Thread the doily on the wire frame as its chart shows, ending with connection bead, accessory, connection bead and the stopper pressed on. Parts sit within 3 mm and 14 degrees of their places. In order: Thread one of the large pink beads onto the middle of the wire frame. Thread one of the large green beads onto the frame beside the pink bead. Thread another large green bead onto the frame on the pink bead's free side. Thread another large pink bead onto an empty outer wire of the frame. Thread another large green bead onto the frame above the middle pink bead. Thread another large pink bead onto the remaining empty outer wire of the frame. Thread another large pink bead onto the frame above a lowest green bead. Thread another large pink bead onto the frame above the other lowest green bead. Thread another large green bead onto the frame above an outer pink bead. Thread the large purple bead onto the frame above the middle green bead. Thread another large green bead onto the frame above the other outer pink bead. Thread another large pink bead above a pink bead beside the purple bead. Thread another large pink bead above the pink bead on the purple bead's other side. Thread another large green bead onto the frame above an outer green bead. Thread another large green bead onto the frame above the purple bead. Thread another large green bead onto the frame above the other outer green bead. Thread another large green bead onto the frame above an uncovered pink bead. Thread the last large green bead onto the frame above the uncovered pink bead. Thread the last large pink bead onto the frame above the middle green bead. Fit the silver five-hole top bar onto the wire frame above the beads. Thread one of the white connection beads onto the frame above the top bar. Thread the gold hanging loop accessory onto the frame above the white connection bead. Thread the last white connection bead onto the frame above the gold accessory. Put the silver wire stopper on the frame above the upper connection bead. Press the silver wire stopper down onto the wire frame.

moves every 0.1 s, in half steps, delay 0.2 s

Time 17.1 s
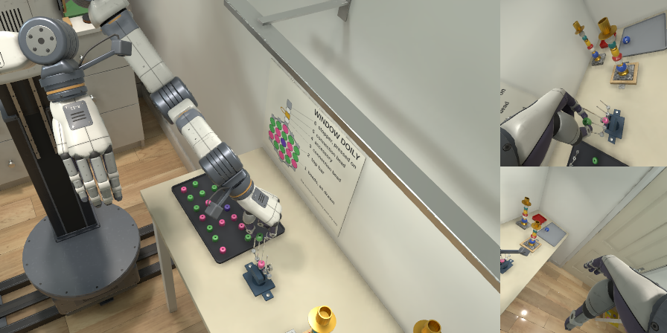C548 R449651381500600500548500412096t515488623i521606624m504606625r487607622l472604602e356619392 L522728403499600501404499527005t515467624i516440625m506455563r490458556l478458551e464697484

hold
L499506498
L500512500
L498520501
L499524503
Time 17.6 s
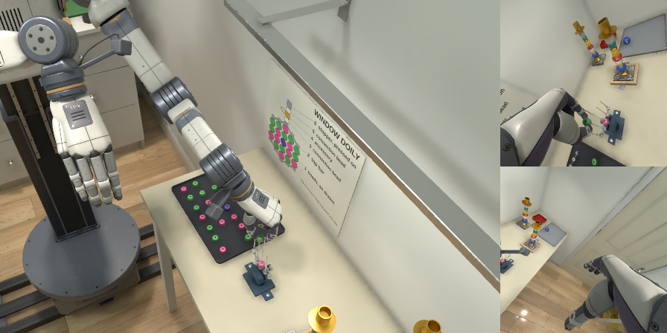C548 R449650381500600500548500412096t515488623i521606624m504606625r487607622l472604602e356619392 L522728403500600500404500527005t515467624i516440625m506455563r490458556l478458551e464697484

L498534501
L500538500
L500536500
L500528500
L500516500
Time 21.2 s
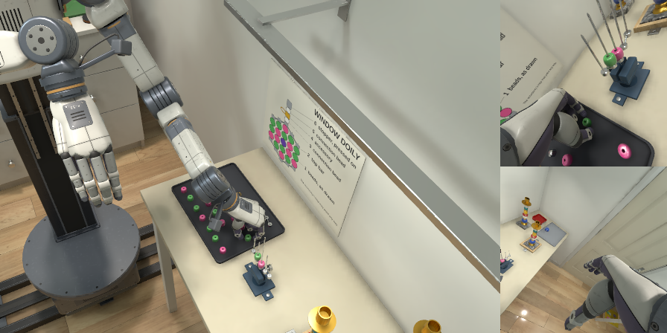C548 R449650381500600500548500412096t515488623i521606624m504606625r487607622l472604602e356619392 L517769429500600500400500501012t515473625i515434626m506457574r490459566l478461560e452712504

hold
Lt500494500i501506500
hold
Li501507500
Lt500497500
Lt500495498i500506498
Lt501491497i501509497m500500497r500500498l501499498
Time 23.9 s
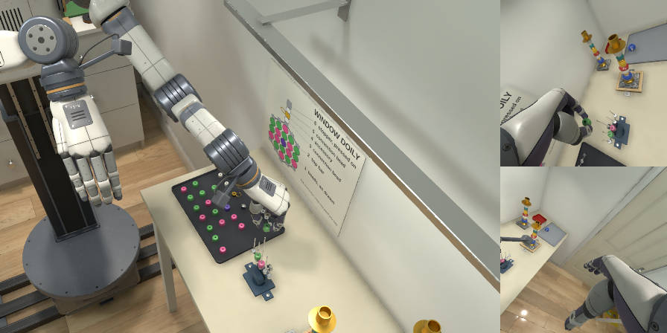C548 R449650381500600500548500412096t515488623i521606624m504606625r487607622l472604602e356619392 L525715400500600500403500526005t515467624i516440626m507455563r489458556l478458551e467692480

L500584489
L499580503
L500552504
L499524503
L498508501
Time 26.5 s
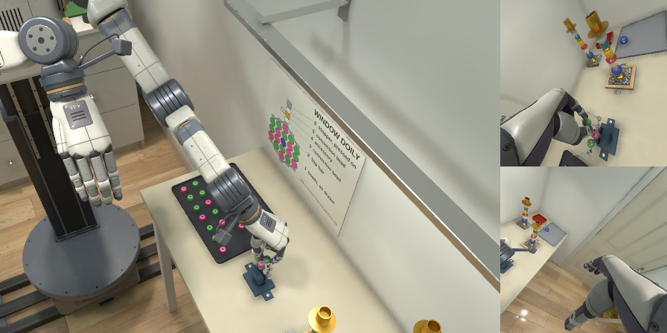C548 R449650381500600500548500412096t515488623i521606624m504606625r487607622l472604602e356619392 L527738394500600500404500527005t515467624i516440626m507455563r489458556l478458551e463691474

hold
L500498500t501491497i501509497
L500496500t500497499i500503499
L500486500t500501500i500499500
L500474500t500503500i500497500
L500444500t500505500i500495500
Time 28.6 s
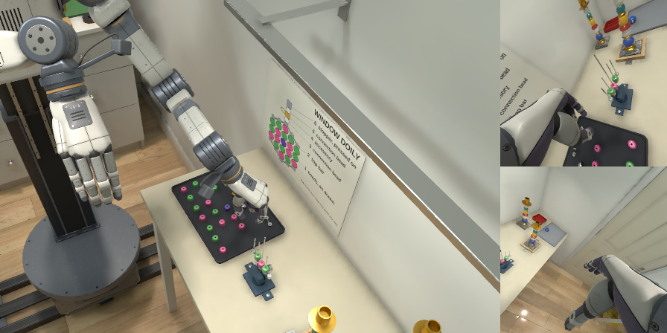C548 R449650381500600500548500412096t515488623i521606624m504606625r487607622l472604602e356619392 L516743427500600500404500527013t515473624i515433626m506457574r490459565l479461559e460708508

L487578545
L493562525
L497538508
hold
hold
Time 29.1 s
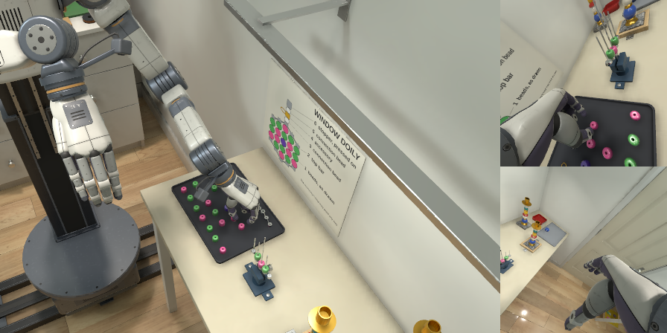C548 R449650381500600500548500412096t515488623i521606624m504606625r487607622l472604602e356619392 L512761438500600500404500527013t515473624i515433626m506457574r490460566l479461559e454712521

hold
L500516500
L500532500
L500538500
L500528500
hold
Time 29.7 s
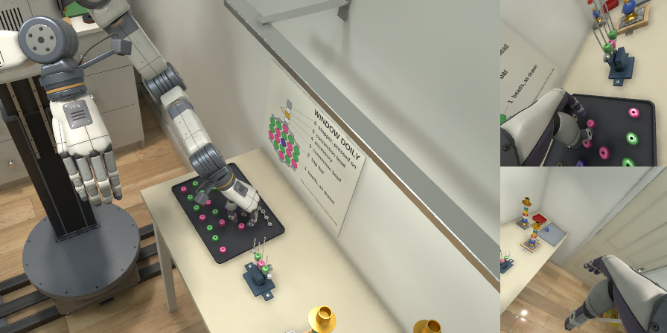C548 R449650381500600500548500412096t515488623i521606624m504606625r487607622l472604602e356619392 L512765439500600500404500527013t515473624i515433626m506457574r490460566l479461559e453713521

hold
hold
Lt500495500i500506500
hold
Lt500495500i500507500
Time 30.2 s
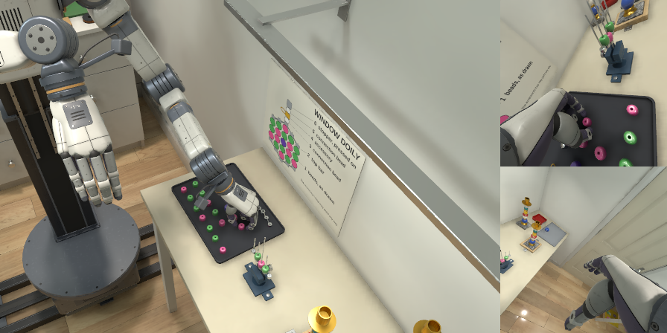C548 R449650381500600500548500412096t515488623i521606624m504606625r487607622l472604602e356619392 L512769439500600500404500527012t515472624i515433626m506457574r490460566l479461559e452713521

Lt500495500i500507500
Lt501497499i501505499
L500502500t501493498i502508497m500500498r500500498l500500499
Lt501489496i502512495m500500497r500500497l500500497
Lt501487496m500500497l501500497
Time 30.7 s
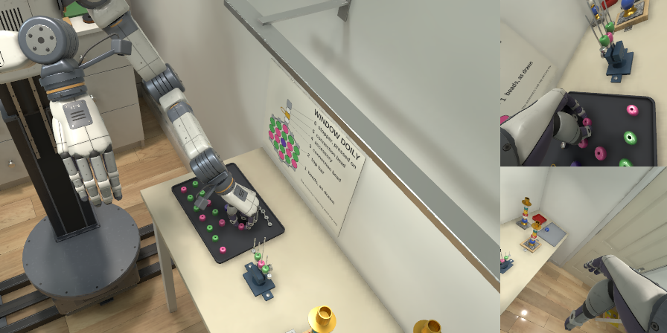C548 R449650381500600500548500412096t515488623i521606624m504606625r487607622l472604602e356619392 L512769439500600500404500527005t515469625i516440626m506457574r490460566l479461559e452713521

Lt501488496m500500497r500500497
L500498500m500500497r500500497l501499498
L500492500t501489497m500500497l500500498
L500468496m500500497r500500497l500500498
L502442490m500500497l500500498
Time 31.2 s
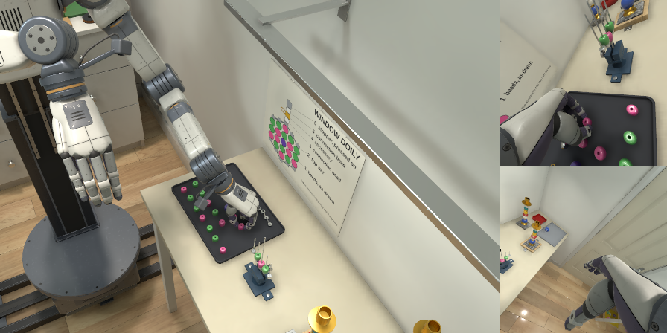C548 R449650381500600500548500412096t515488623i521606624m504606625r487607622l472604602e356619392 L512769439500600500404500527004t515468624i516440626m506456570r490460561l479460555e452713521

L507418471m500500497r500499497l500499498
L512406451
L515402435m500500497r500499498l500499498
L517404428
L516408426e534470422
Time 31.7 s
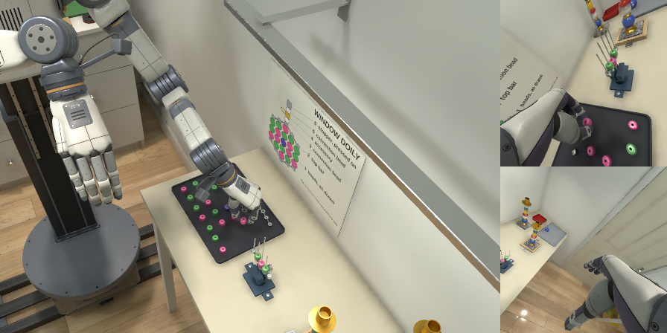C548 R449650381500600500548500412096t515488623i521606624m504606625r487607622l472604602e356619392 L513753433500600500404500527005t515468624i516440625m506456565r490459558l478459552e455712517

L515410424m500499499r500499499l500499499
L517416423
L517428423
L514462435r499498499
L509494450
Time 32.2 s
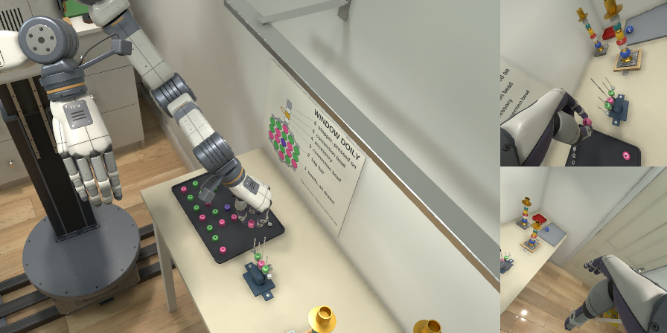C548 R449650381500600500548500412096t515488623i521606624m504606625r487607622l472604602e356619392 L518732415500600500404500527005t515468624i516440625m507455563r490458556l478458551e462705499

L505512476
hold
hold
hold
L500500500
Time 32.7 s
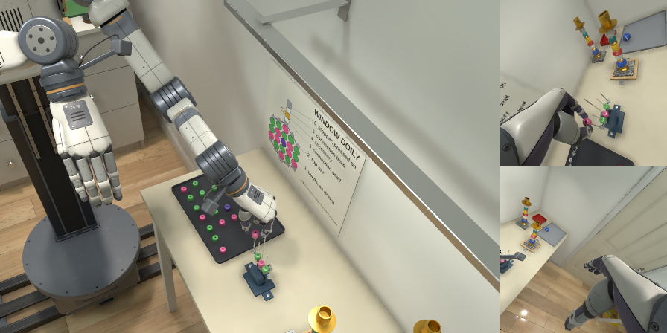C548 R449650381500600500548500412096t515488623i521606624m504606625r487607622l472604602e356619392 L519730407500600500404500527005t515468624i516440625m507455563r489457555l478458550e463700488

L502504499
L502508499
L503516501
L501522502
L501530502
L500538500
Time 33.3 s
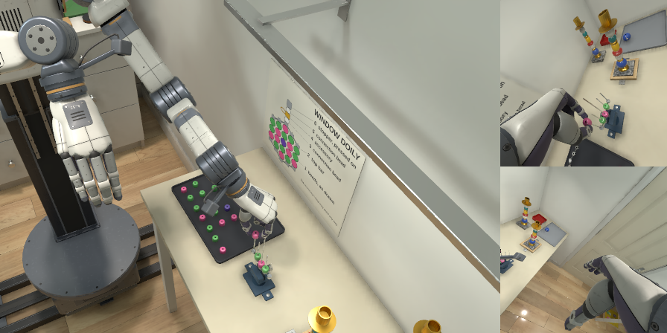C548 R449650381500600500548500412096t515488623i521606624m504606625r487607622l472604602e356619392 L520731407500600500404500527005t515468624i516440625m507455563r489457555l478458550e463700489

L500536500
L500522500
L500506500
hold
hold
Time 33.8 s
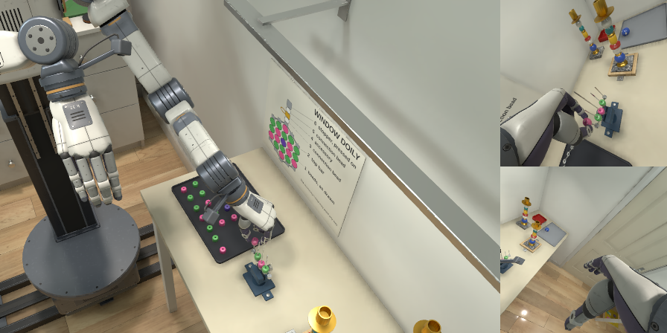C548 R449650381500600500548500412096t515488623i521606624m504606625r487607622l472604602e356619392 L520738407500600500404500527005t515468624i516440625m507455563r489457555l478458550e461702489

L500498500t500494498i501505498
L500496500t500501500i500501500
L500488500t500502500i500498500
L499474503t500504500i499496500
L491450510t500504500i499496500
L478436520t500503500i500496500m500500501r500501501l500500501
L457472542500502500500t500501500m500501505r500502504l501502504
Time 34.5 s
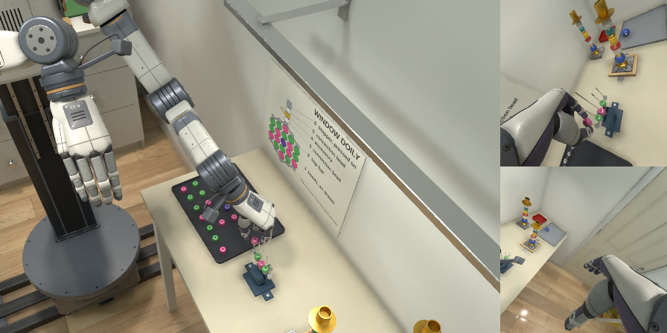C548 R449650381500600500548500412096t515488623i521606624m504606625r487607622l472604602e356619392 L520736407500600500404500527009t515470624i515438625m507455563r489457555l478458550e462701489

L437524562m500501504l501503504e480540576
L427568573496506502500m500501507r500501506l501501503
L429578572494506502500l501502503
L431584573493508503500m500499504r500500504l501502503
L432584570493508503500m500500502l501501503
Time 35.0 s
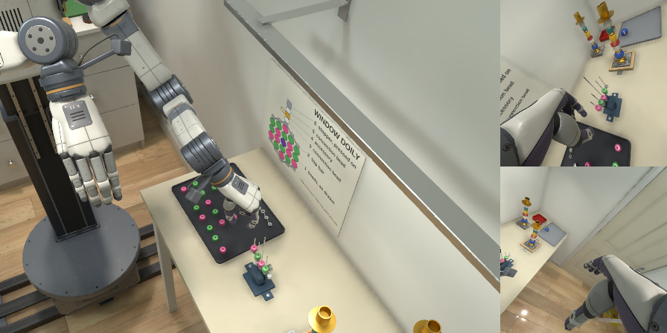C548 R449650381500600500548500412096t515488623i521606624m504606625r487607622l472604602e356619392 L509734417500600499404500528013t515473624i515434626m507457568r490459560l478460554e459707501

L433586568493508503500m500500502r500500502
L437584562493508503500m500500502r500500502
L455576543l500500501
L475564524
L492538508l500499501
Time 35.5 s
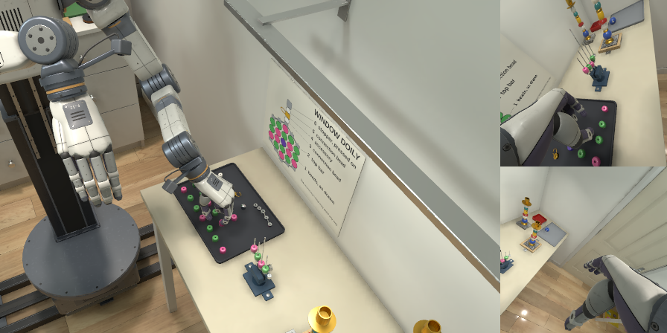C548 R449650381500600500548500412096t515488623i521606624m504606625r487607622l472604602e356619392 L493754433498600493406500534013t515473624i515434626m507457573r490459565l479462558e447715525

hold
L500502500
hold
Lr500501500
L500508500
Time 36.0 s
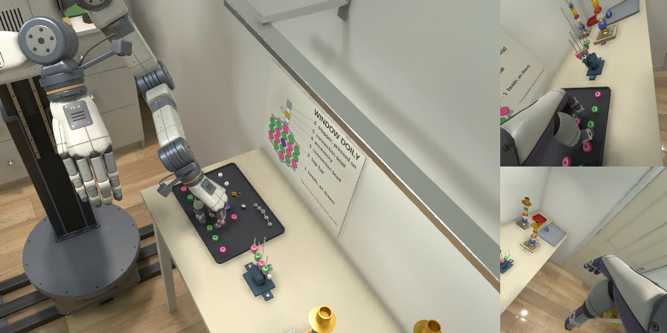C548 R449650381500600500548500412096t515488623i521606624m504606625r487607622l472604602e356619392 L490763436497600492406500535013t515473624i515434626m507456574r490459566l479461559e443716529

L502526499
L500536500
L500534500
L500520500
L500510500
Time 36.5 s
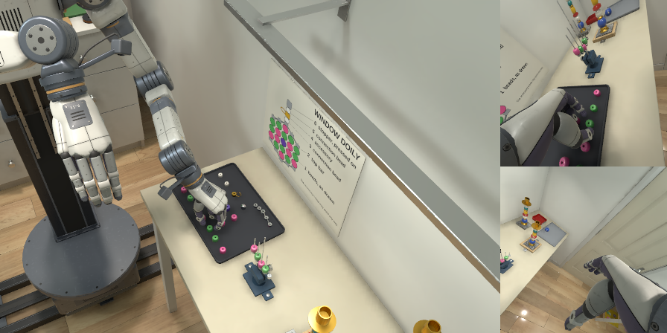C548 R449650381500600500548500412096t515488623i521606624m504606625r487607622l472604602e356619392 L490766436497600492406500535013t515473624i515434626m507456574r490460566l479461559e443717528

hold
hold
hold
Lt500495500i500505500
hold
Lt500495500i500505500
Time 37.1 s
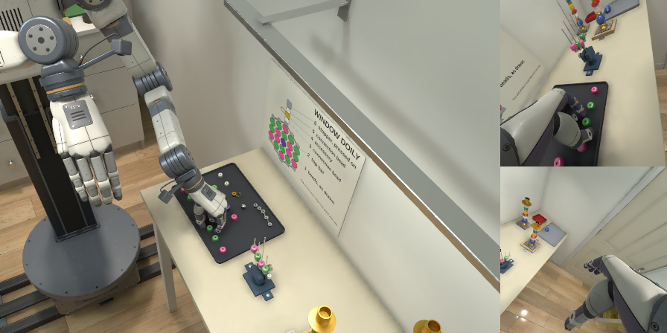C548 R449650381500600500548500412096t515488623i521606624m504606625r487607622l472604602e356619392 L490769436497600492406500535013t515473624i515434626m507456574r490460566l479461559e442717528

Lt500496500i501506500
Lt500499499i500503499
Lt500495498i501506498m500500499r500500499l500500499
Lt501490497i502510496m500500497r500500497l500500497
Lt501488497i502510497l501500497
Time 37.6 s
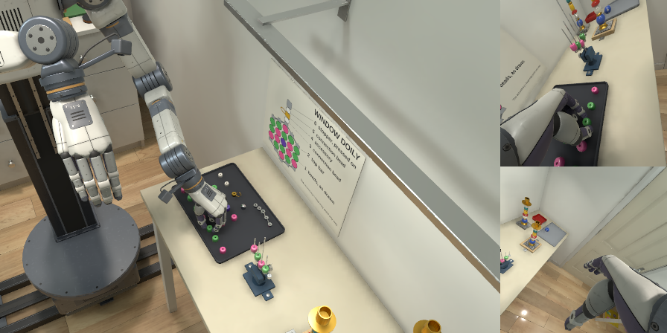C548 R449650381500600500548500412096t515488623i521606624m504606625r487607622l472604602e356619392 L490769436497600492406500535006t515469624i516439626m507456574r490460566l479461559e442717528

Li501510497m500500497r500500497
L500498500m500500497r500500497l501499498
L500492500m500500497l501499498
L503468497m500500497r500500497l500500498e516494502
L508442492m500500497r500499497l500500498
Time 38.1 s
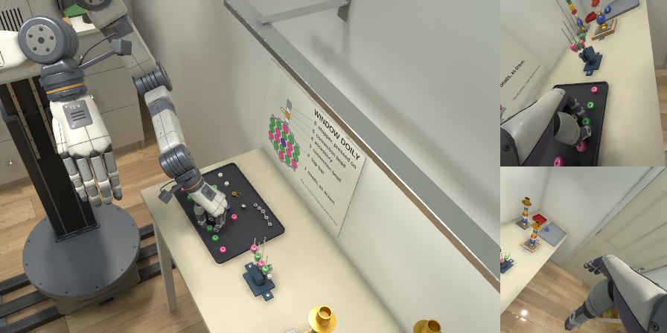C548 R449650381500600500548500412096t515488623i521606624m504606625r487607622l472604602e356619392 L490769436497600492406500535005t515467624i516440625m507456569r490460561l479460555e442717528

L522418475
L537412460500496500500m500500497r500499498l500499498
L550408444
L552414438501494502500
L556414437501494502500m500499498r500499499l500499499
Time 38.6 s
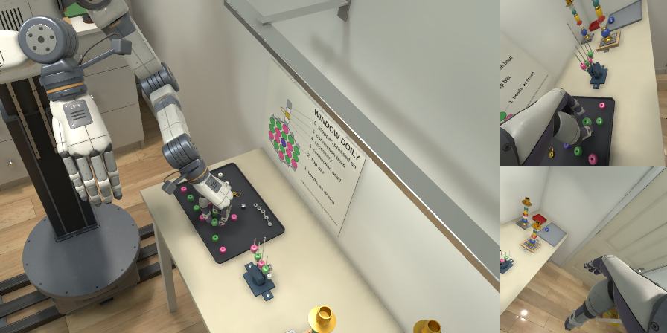C548 R449650381500600500548500412096t515488623i521606624m504606625r487607622l472604602e356619392 L496751430497600492406500534005t515468624i516440625m507456564r490459558l478459552e449715521

L556416437500494500500
L556414439500494500500
L555414440499494498500r500499499
L554414438500494500500
L556416437
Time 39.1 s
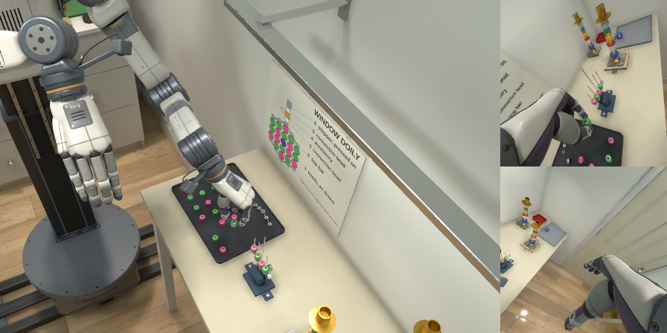C548 R449650381500600500548500412096t515488623i521606624m504606625r487607622l472604602e356619392 L509731415497600492404500529005t515467624i516440625m507455563r490458557l478458551e459708501

L557422436500498500500
L556434437
L545464448
L534494462
L518512481
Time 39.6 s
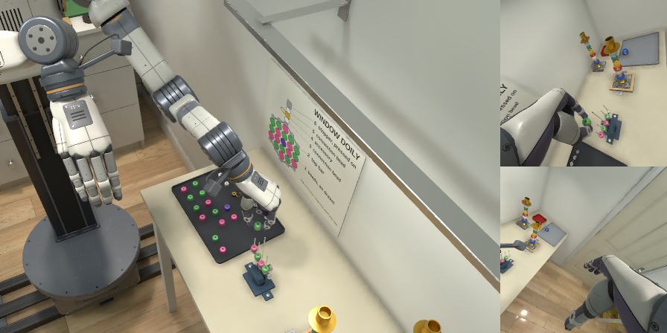C548 R449650381500600500548500412096t515488623i521606624m504606625r487607622l472604602e356619392 L521716402497600492404499527005t515467624i516440625m507455563r490458556l478458551e465697486

hold
hold
hold
L500504500
L502510499e504500505
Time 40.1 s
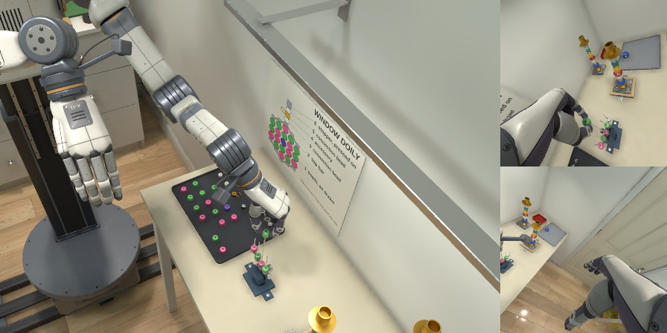C548 R449650381500600500548500412096t515488623i521606624m504606625r487607622l472604602e356619392 L524716398497600492404500527005t515467624i516440625m507455563r490458556l478458551e466693481

L502520499e502502506
L500526500e499504507
L500542500
L500560500
L500576500
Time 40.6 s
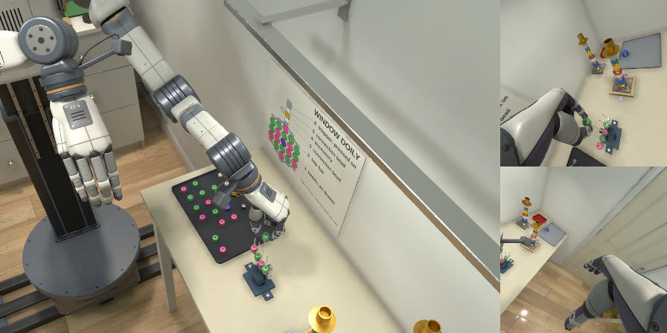C548 R449650381500600500548500412096t515488623i521606624m504606625r487607622l472604602e356619392 L524720398497600492404500527005t515468624i516440625m507455563r490458556l478458551e466693482

L500578500
L500568500
L500550500
L500526500
L500510500
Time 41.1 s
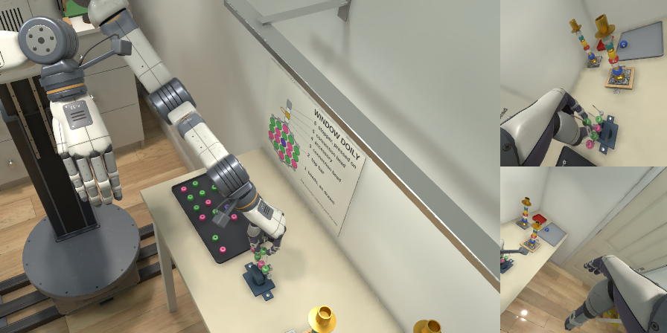C548 R449650381500600500548500412096t515488623i521606624m504606625r487607622l472604602e356619392 L524736398497600492404500527005t515468624i516440625m507455563r490458556l478458551e463697483

hold
hold
L500498500t500495499i501505499
L500494500t501500500i500501500
L500486500t500502500i500498500
L500474500t500504500i499496500
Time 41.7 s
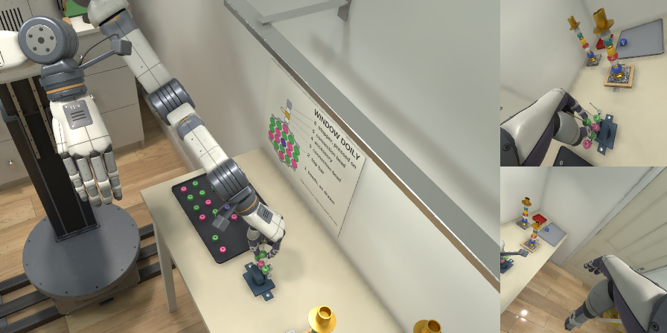C548 R449650381500600500548500412096t515488623i521606624m504606625r487607622l472604602e356619392 L524738398497600492404500527006t515468624i516440626m507455563r490458556l478458551e463697483

L500446500t500504500
L501416502t500502500i500496500m500500501r500500501l500500501
L499392503t500501500m500501505r500500503l501502503
L492394512m500501504r500501503l500501503
L476438536m499501507r500502507l501502505
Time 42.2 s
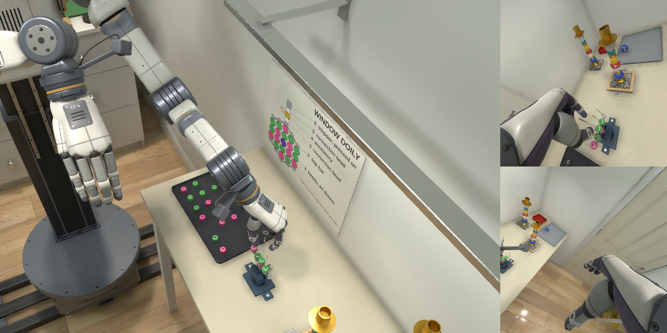C548 R449650381500600500548500412096t515488623i521606624m504606625r487607622l472604602e356619392 L524726398498600491404500527013t515472624i515435626m507455563r490458557l478458552e464696483

L464494563502500499500l500500503e500534561
L453548579504500500500m499499504r500500504l500500503
L453572579504500500500m500500502r500500502l500500502
L454584576506500499500m500500502r500500502
L455586574m500500502
